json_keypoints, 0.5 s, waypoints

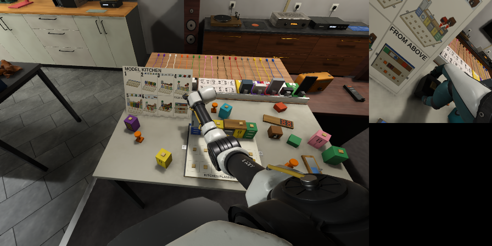R 624 -383 38, 0 0 -100, 92 -39 0, 47, tips 15 17 124, 24 78 125, 6 79 125, -10 41 58, -21 40 53. Base. Head -24 50. Camera 62 -34 695, 58 -26 -77, -41 -91 0
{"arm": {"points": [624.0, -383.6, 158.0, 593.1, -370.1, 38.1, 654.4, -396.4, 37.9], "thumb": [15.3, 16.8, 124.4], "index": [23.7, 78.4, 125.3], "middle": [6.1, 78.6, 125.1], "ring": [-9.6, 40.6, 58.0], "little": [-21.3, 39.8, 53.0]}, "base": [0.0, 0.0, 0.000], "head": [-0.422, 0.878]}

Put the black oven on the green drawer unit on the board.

{"arm": {"points": [622.4, -384.7, 182.7, 598.7, -372.7, 62.8, 645.1, -395.5, 62.5], "thumb": [18.2, 49.5, 115.3], "index": [21.7, 60.9, 122.2], "middle": [5.6, 62.2, 120.9], "ring": [-10.6, 41.9, 56.6], "little": [-21.5, 41.5, 51.3]}, "base": [0.0, -0.1, 0.000]}
